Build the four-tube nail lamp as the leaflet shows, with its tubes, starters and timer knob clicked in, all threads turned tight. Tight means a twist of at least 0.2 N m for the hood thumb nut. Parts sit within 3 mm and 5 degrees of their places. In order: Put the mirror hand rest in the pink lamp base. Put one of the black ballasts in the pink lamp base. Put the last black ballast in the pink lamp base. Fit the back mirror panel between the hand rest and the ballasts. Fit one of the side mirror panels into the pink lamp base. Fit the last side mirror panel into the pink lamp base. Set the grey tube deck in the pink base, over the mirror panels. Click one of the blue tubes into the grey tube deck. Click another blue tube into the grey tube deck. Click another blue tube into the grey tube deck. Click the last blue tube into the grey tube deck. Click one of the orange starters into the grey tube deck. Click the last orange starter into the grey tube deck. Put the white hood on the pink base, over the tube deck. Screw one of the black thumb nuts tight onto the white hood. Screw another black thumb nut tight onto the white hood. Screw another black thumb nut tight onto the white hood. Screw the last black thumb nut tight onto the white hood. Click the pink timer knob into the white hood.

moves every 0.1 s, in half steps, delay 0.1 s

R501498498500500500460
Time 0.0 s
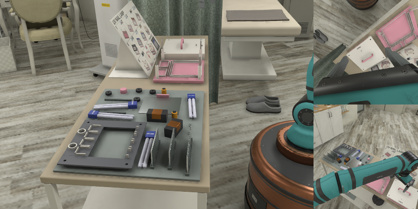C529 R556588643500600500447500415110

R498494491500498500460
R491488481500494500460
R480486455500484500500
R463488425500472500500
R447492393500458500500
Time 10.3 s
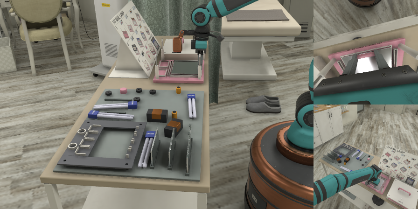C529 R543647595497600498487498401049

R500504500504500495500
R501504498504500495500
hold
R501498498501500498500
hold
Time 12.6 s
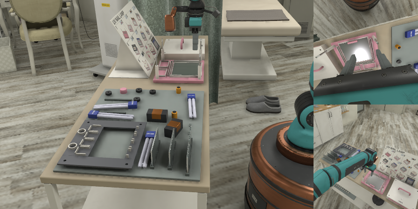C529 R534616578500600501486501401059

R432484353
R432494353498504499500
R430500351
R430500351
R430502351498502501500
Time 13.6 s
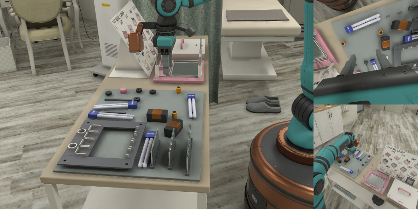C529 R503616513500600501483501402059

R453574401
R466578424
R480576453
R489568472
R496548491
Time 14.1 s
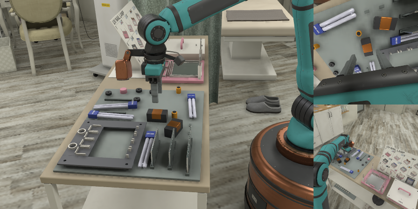C529 R494632494500600500482500402059

R501530498500502500500
R502514501
hold
hold
hold
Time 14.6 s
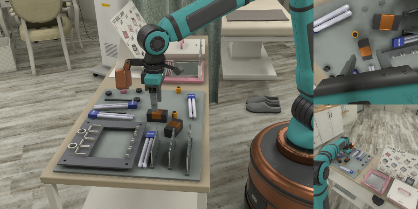C529 R494638493500600500481500402059

hold
hold
hold
R504496501
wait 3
R502504501499500502493
R502512501
R502526501
R502536501500500500500
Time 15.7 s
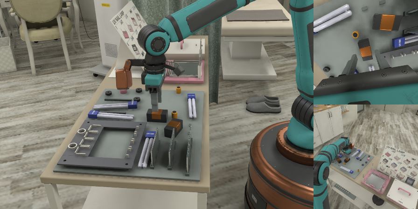C529 R494639493500600500481500402052

R502540501
R502534501
R502524501
R502514501
hold
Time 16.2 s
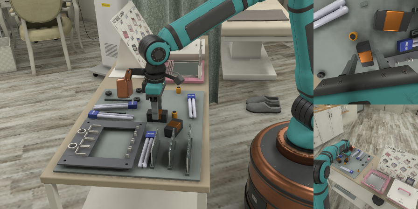C529 R494647493500600500481500402052

R502500501
hold
hold
R502498501500500500460
R502498501500500500460
R502498501500500500460
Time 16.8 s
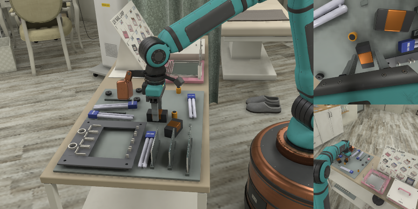C529 R494648493500600500481500402040

R502496501500500500490
R502496501500500500490
R502496501500500500490
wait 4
R504484501
R503466503
R503434511
R504406524500502500500
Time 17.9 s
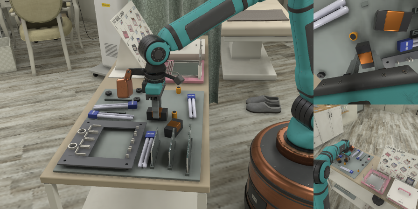C529 R494646493500600500481500402036

R507382550498514501500
R509376577498528499500
R509384605496544499500
R509400621496556499500
R509418634496566501500
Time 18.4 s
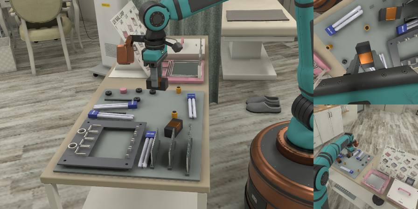C529 R495621509500600498463498407036

R509432642496572501500
R509446648496574501500
R510458653496576501500
R510470655497578503500
R511478657497578503500
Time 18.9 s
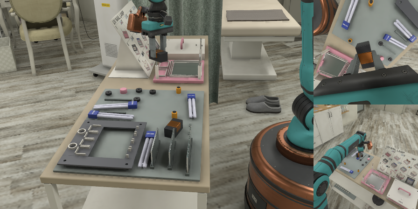C529 R497609541497600494419494442036

R510486659497576503500
R508496659497572503500
R508518652499566504500
R510544640501560504500
R508580610501546504500
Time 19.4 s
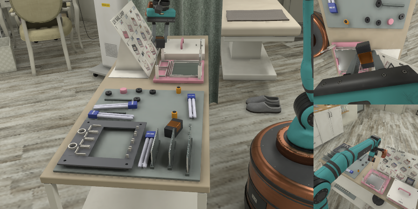C529 R498609575491599494401491495036

R505604578501532502500
R503614540502516501500
R503608518
R503590503500502500500
R504570499
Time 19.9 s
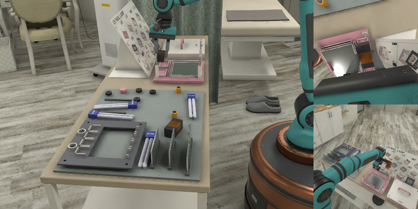C529 R499632589489599496401490513036

R502546501
R502528501
R502512501
hold
hold
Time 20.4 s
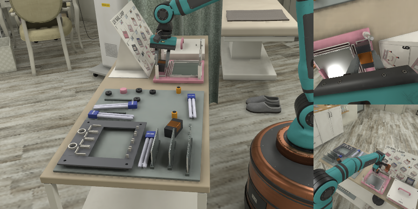C529 R499641589489599496402490514036

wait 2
R502500501
R502504501
R502508501
R502508501
R504504501
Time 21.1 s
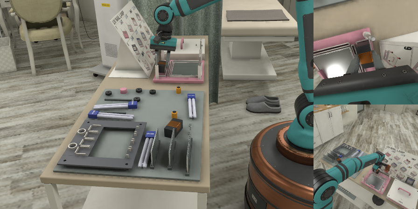C529 R499642589489599496402490514036

R505500504
R505500504501500498500
R502502501502500494500
R500504500505500489500
R499506498506500485500
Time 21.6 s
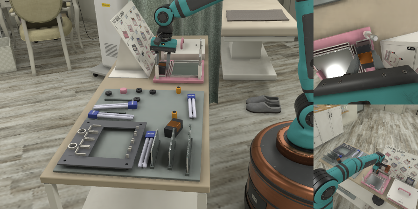C529 R499644589490599496401491514036

R499504498506500487500
R499504498503500488500
R502500501
R502498501
hold
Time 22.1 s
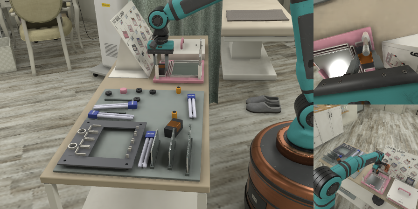C529 R498646589500600500401500514036

hold
hold
R502498501500500500516
hold
hold
hold
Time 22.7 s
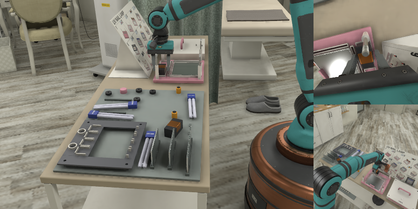C529 R499646589500600500401500514052

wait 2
R502484501
R502466501
R502432501
R503404497500498500500
R504376485500490500500
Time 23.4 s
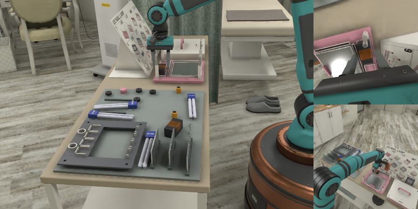C529 R498639589500600500401500514052

R507368462500476500500
R507384425500454500500
R511412391500432500500
R511450368500416500500
R513476360500408500500
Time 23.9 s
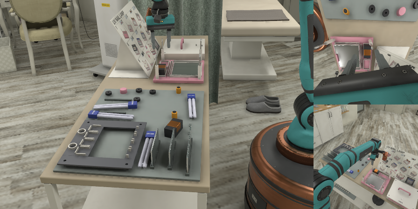C529 R500614574500600501402500482052

R513494362498406499500
R512500366498404499500
R512500372498404499500
R511500374498406499500
R513498377498406499500
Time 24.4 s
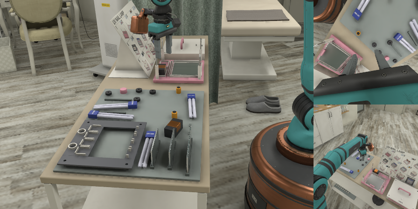C529 R502613544500600501440501420052

R512500379498406499500
R512498379498404501500
R511500376498404501500
R511502374498406499500
R512506372500406500500
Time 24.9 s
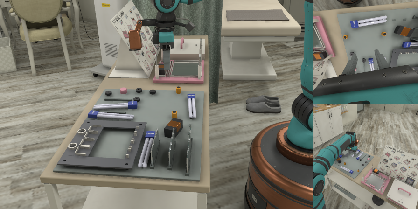C529 R504613516500600501510501400052

R511516368498406499500
R512526364498406499500
R512544366498410499500
R512562372498418499500
R510574395498436499500
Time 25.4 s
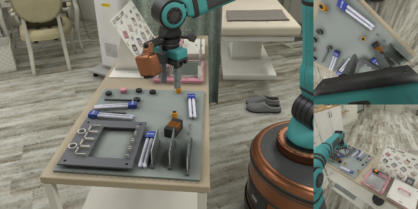C529 R506619487500600501573501432052

R506578421498454499500
R506574452498476501500
R503566474
R503548490
R501530496
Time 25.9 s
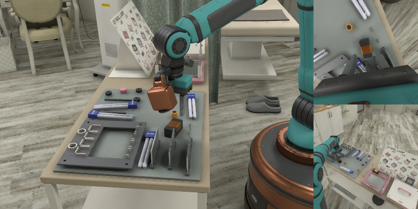C529 R507635472500600500589501454052

R504514499500500500500
hold
R502498501
hold
hold
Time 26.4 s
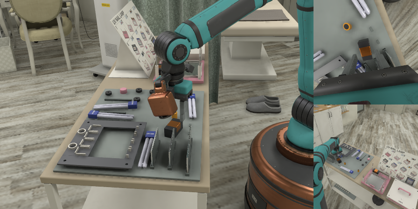C529 R507638472500600500589500454052

R502504501
R502512501
R502526501
R502536499
R504538499
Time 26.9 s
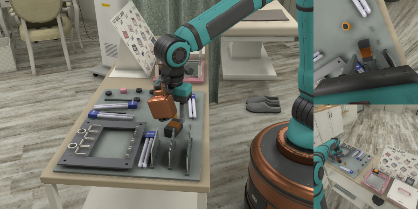C529 R507642472500600500589500454052

R504534501
R502524501
R502514501
R502506501
hold
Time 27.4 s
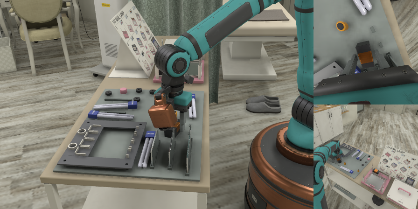C529 R507648472500600500589500454052

R502498501
hold
hold
R502496501500500500460
R502496501500500500460
R502496501500500500460
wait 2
